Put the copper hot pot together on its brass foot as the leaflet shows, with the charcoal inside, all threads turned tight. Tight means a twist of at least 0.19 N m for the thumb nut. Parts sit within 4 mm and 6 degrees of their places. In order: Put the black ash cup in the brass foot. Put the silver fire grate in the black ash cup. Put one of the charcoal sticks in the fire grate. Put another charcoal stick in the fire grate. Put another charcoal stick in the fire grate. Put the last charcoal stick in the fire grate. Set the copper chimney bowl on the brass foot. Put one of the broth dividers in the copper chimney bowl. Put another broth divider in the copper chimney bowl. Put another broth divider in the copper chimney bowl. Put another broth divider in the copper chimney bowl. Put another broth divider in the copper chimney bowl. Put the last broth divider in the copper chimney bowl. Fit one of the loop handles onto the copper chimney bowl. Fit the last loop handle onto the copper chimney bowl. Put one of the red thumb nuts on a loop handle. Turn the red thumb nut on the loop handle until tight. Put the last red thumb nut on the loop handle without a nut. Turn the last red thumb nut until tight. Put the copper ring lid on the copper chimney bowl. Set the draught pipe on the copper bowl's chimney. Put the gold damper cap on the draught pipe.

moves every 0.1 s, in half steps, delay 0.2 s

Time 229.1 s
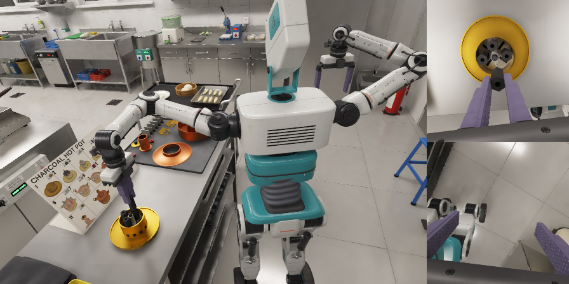C534 R629631535500600500600500506128e683588489 L409667418500600500526500597021e425605491

hold
L500502500
L501514498
L502526497
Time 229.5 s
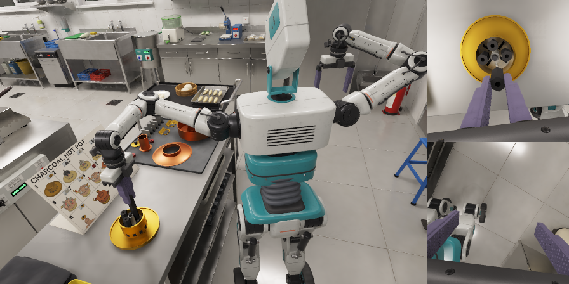C534 R629631535500600500600500506128e683588489 L409667418500600500526500597021e425605491

L501534496
L499538497500498500500
L501542498
L501542498
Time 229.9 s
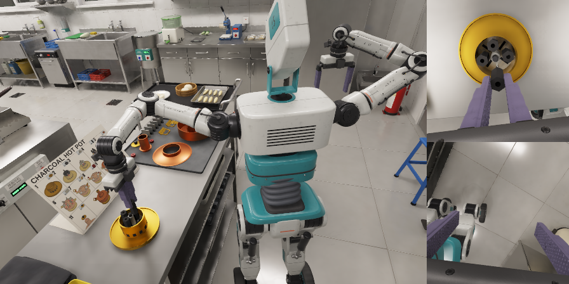C534 R629631535500600500600500506128e683588489 L409673417500600500526500597021e425606491

L500536500
L500528500
L500514500
L500504500
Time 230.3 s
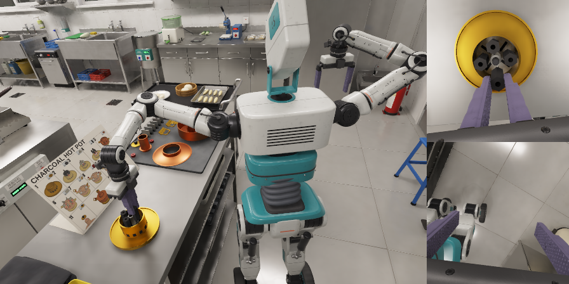C534 R629631535500600500600500506128e683588489 L409682417500600501525500597021e424606490

hold
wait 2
L500504500
L498508499
L498512499
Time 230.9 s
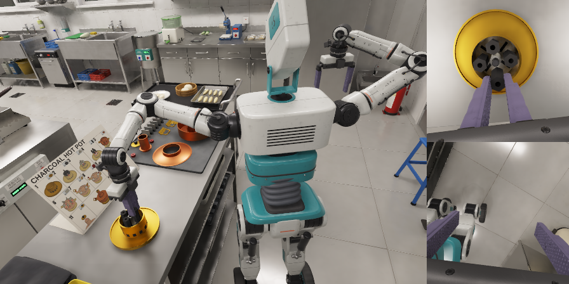C534 R629631535500600500600500506128e683588489 L409683417500600500525500597021e424606490

L500512500
L500512500
L500510500
L500510500
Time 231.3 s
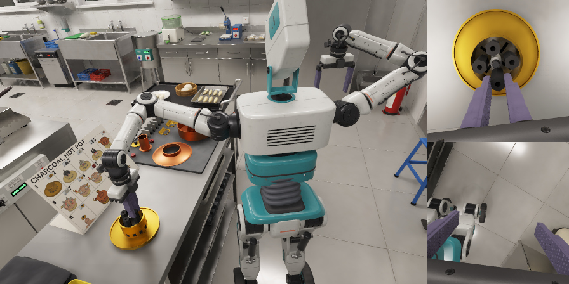C534 R629631535500600500600500506128e683588489 L409685417500600500525500597021e424606490

L500512500
L500512500
L500510500
L500510500
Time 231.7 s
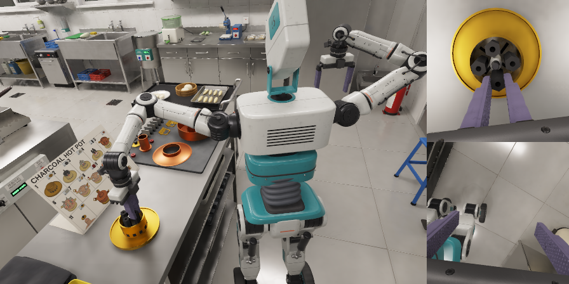C534 R629631535500600500600500506128e683588489 L409688417500600500525500597021e424607489

L500512500
L500510500
hold
L500500500
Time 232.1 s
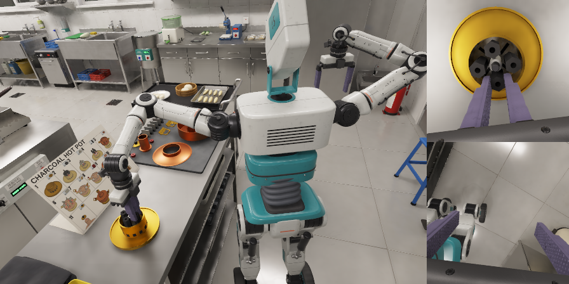C534 R629631535500600500600500506128e683588489 L409690417500600500525500597021e424607489

hold
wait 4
L499500502500500500510
L499500502500500500507
L500500500
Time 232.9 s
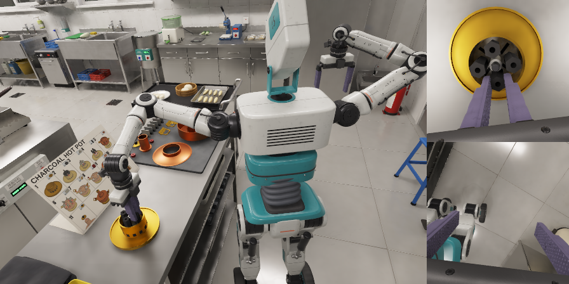C534 R629631535500600500600500506128e683588489 L409690417500600500525500597021e424607489

hold
hold
hold
hold
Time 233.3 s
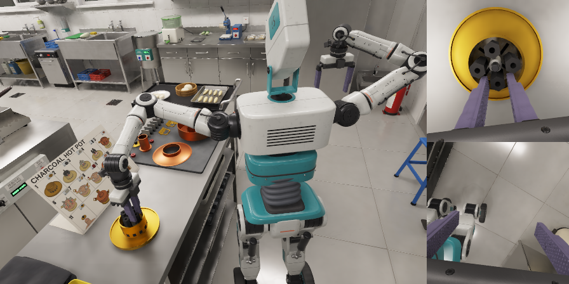C534 R629631535500600500600500506128e683588489 L409690417500600500525500597028e424607489

hold
L500482500
L501462503500500500540
L499446519498500499540
L501442542498498499540
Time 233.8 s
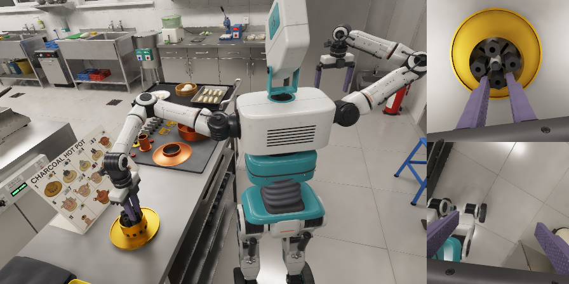C534 R629631535500600500600500506128e683588489 L409687417500600500525500597028e424607489

L501458578500494500540
L501482607501492498540
L499492623501492498540
L502492626501492498540
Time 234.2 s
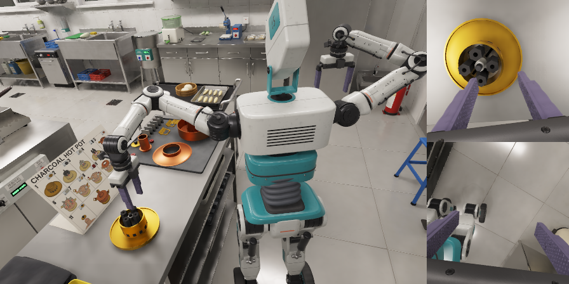C534 R629631535500600500600500506128e683588489 L409678427499600500523500597067e429603499

L503492628500490500532e583506588
L506494627502490501500e588514581
L509494627503492499500
L514492625501492498500
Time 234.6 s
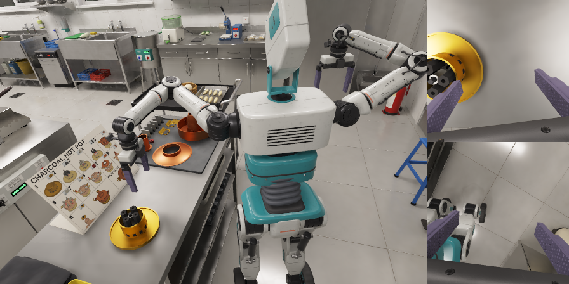C534 R629631535500600500600500506128e683588489 L409676457500600499515501599122e446602520

L517492625501490498500
L522492625503490499500
L523492624503492499500
L527492624503492499500
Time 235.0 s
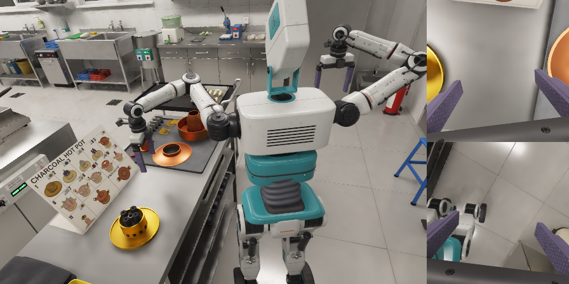C534 R629631535500600500600500506128e683588489 L412674485500600499508501600122e466605534

L530492624500490500500
L535492623500490500500
L539492621503490499500
L543492618503490499500
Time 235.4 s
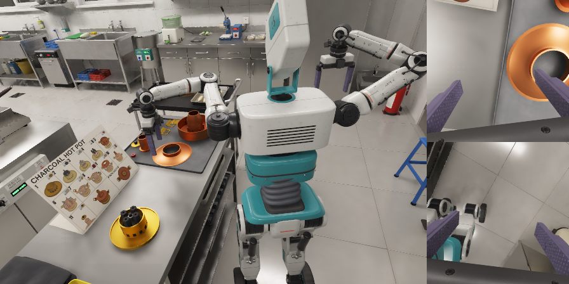C534 R629631535500600500600500506128e683588489 L418672512500600499502501600122e486608540

L544492617501492498500
L547492616501492498500
L550492616503490499500
L555492615503490499500
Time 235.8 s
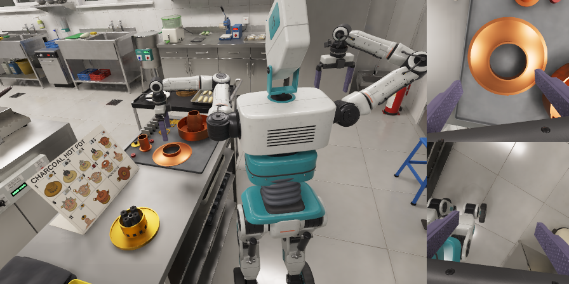C534 R629631535500600500600500506128e683588489 L427671538500600499495501600122e500611540

L559492612502490501500
L560494611502490501500
L564494609503492499500
L565492607501492498500
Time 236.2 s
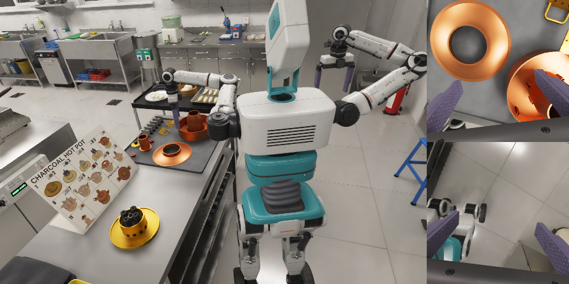C534 R629631535500600500600500506128e683588489 L439669563500600499487501599122e509612540

L559492598501492498500
L549494584503492499500
L536496561
L522496539503496499500
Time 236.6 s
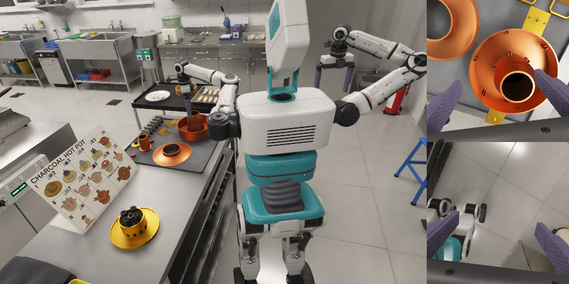C534 R629631535500600500600500506128e683588489 L453668585500600499482501598122e510612539

L508498520
hold
L499500502
hold
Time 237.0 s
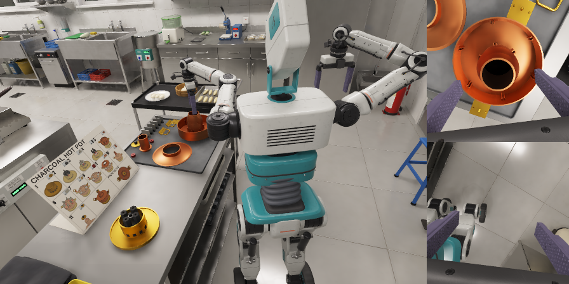C534 R629631535500600500600500506128e683588489 L457667593500600499479501598122e508612540

L500502500
L500514500
L498530499
L498546499
L498556499
